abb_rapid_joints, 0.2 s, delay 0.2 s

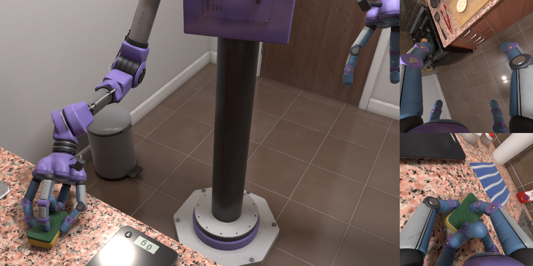R joints 14 15 90 39 -58 96, 771 -339 19, 81 10 -57, 13 -99 0, 51, tips 0 -34 180, 23 1 180, 1 37 180, 26 0 113. L joints 29 90 137 -141 116 -89, 474 416 388, 55 21 -81, 1 -97 -24, 195, tips 0 110 179, 110 0 179, 0 -110 179, -110 0 179. Camera 1308 166 842, -75 -17 -63, -23 97 0
T_ROB_R: MoveAbsJ [14.3,15.4,89.7,38.6,-57.6,95.9], vmax, fine, tool0;
T_ROB_R: g_MoveTo 50.8;
T_ROB_R: Set_thumb [0.0,-33.8,179.6];
T_ROB_R: Set_index [22.9,0.8,180.3];
T_ROB_R: Set_middle [0.8,36.5,180.2];
T_ROB_R: Set_ring [26.0,0.1,113.0];
T_ROB_L: MoveAbsJ [28.6,90.1,137.2,-141.1,116.3,-88.7], vmax, fine, tool0;
T_ROB_L: g_MoveTo 195.4;
T_ROB_L: Set_thumb [0.0,109.8,178.8];
T_ROB_L: Set_index [109.9,0.0,178.8];
T_ROB_L: Set_middle [0.0,-109.9,178.8];
T_ROB_L: Set_ring [-109.9,0.0,178.8];

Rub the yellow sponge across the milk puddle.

T_ROB_R: MoveAbsJ [11.2,10.5,94.5,33.3,-59.7,98.2], vmax, fine, tool0;
T_ROB_R: g_MoveTo 36.1;
T_ROB_R: Set_thumb [0.0,-32.9,178.9];
T_ROB_R: Set_index [19.5,0.0,179.1];
T_ROB_R: Set_middle [0.0,33.0,179.3];
T_ROB_R: Set_ring [25.5,0.0,113.8];
T_ROB_L: MoveAbsJ [28.6,90.1,137.2,-141.0,116.2,-88.7], vmax, fine, tool0;
